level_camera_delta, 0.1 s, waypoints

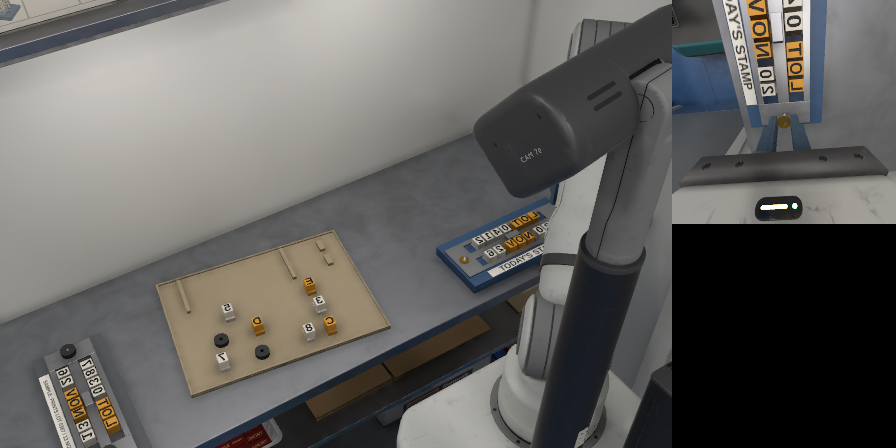R 420 1087 1208, -1 100 -1, -50 1 87, 18. Base. Camera 1159, -3 68 73, 100 4 0

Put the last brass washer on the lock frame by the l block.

R503511502501501500482 B500500500
